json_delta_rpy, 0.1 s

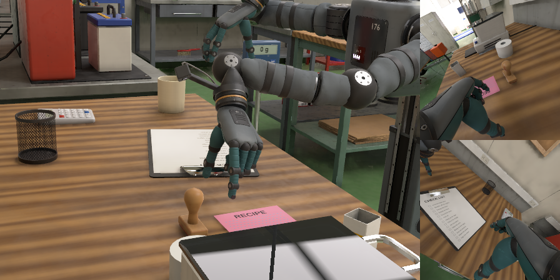R 407 -170 190, 0 0 -100, 100 0 0, 96, tips 15 -12 123, 21 106 124, 4 106 125, -13 107 122, -28 104 102. L 616 257 43, 26 4 -97, 7 -100 -2, 61, tips 15 5 124, 15 -98 125, 6 -44 74, -10 -40 66, -22 -39 60. Camera 993 1083 423, -37 -87 -32, -92 38 4

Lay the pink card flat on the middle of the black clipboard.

{"right": {"position": {"x": 0.2, "y": -1.0, "z": -0.2}}, "left": {"position": {"x": -5.4, "y": 14.2, "z": -1.6}, "rotation": {"roll": -0.1, "pitch": -0.1, "yaw": -0.2}}}
